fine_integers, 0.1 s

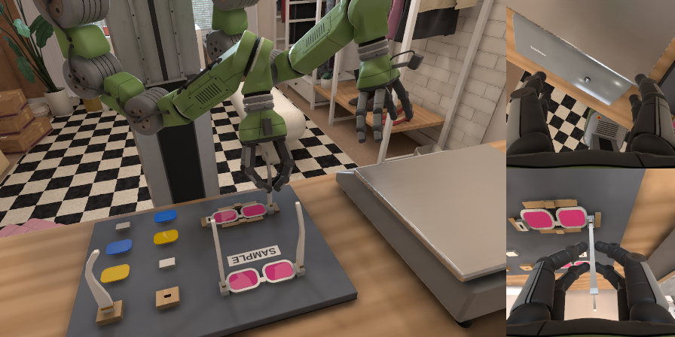R 525 43 103, 39 -9 -92, 26 97 1, 9, tips 18 -11 146, 18 14 146, -18 9 145, -18 -9 145. L 550 335 168, 34 10 -93, 26 -97 -1, 126, tips 18 74 147, 18 -74 147, -18 -74 147, -18 74 147. Base. Camera 954 -217 469, -74 39 -55, 48 87 -4
52486,4316,10295,3630,27098,-547,873,1819,-1111,14554,1842,1362,14599,-1842,941,14518,-1842,-891,14524,54982,33454,16843,-30056,-3934,-5510,12610,1842,7399,14658,1842,-7407,14654,-1842,-7407,14654,-1842,7406,14654,0,0,0

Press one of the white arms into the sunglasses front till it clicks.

51544,4585,12612,3756,27092,-566,2774,1817,-2101,14661,1842,2331,14637,-1842,1989,14637,-1842,-2037,14643,54931,33454,16876,-30063,-3937,-5517,12610,1842,7400,14657,1842,-7408,14653,-1842,-7408,14653,-1843,7407,14654,5,13,3
